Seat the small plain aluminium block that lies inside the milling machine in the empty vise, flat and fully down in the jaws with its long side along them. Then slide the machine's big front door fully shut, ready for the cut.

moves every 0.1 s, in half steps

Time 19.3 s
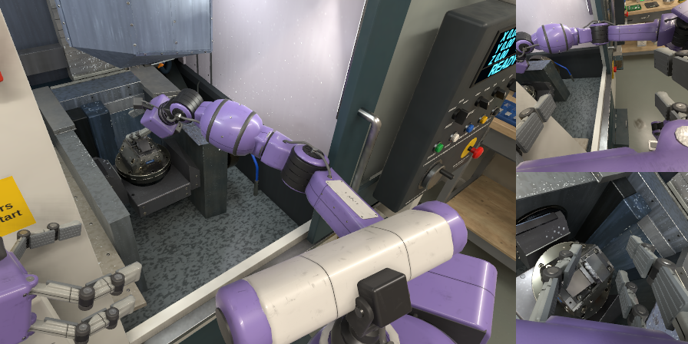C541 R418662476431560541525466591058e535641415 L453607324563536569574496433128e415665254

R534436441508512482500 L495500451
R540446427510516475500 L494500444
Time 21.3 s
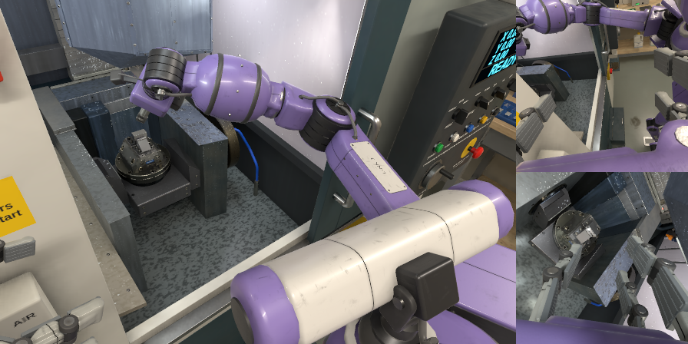C541 R437624448463570562531446579058e540604410 L452589305563535569574498433128e420649243

R502462499e503452476 L502460499e514456485
R500466500e502452472 L498462501e517456483
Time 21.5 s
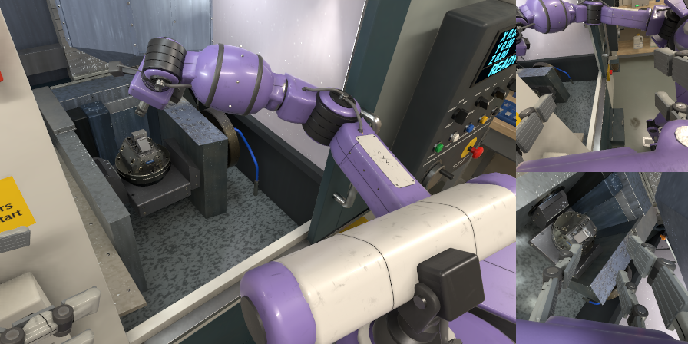C541 R437619448464570562531446579058e540599407 L452585305563535569574497433128e421644242

R497482503499500498500e501456467 L494474505e520464480
R497506505497500497500e498474473 L494490508499500498500e520478480
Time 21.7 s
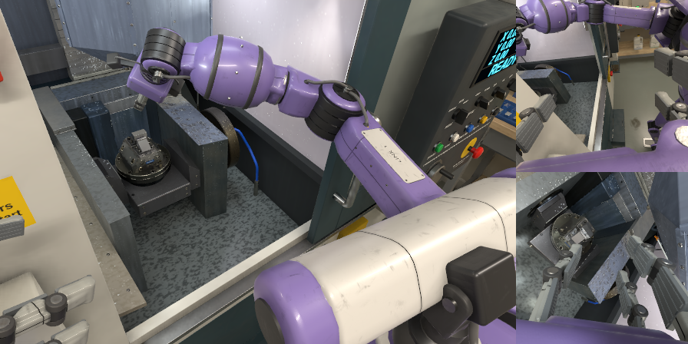C541 R437616448464570561530447579058e540593404 L451581305563535569574498433128e423640240

R495520504 L494504508497498497500
R497514503
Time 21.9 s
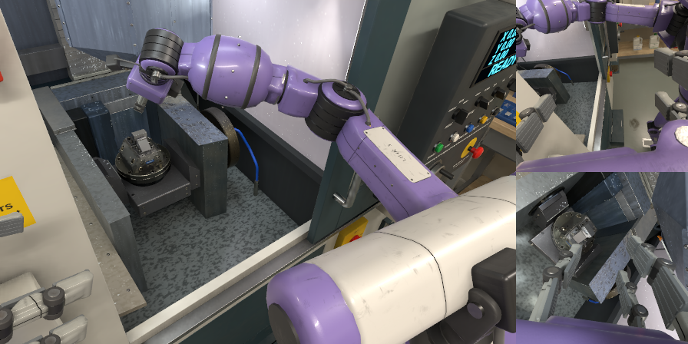C541 R436618448465571561530447579058e540593402 L451582306564535569574496433128e425639238

R501502502500500500500
hold
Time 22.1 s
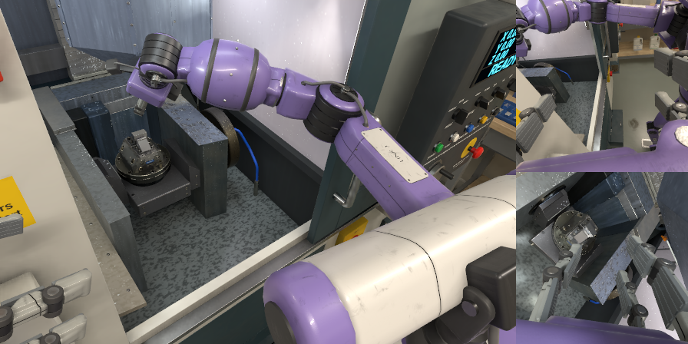C541 R436620449465571560530447580058e540594402 L450582307563535569575495434128e424640238

hold
R534478475499506498500
